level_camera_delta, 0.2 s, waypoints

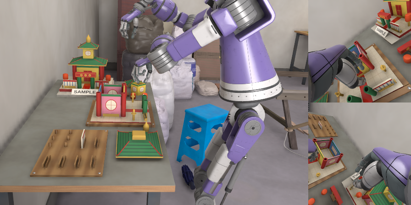R -114 237 1686, -1 100 0, -83 -1 -56, 20, tips 15 30 125, 24 65 125, 6 64 125, -10 40 66. L -38 417 1500, -5 100 -1, 100 5 8, 18, tips 15 -30 124, 24 -64 125, 6 -63 125, -10 -40 66. Base. Camera 1346, 2 33 94, 100 -5 0

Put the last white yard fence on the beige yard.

R500500499500500500501t500500500r500500500 L456492406499500499501t500500500i500500500m500500500r500500500
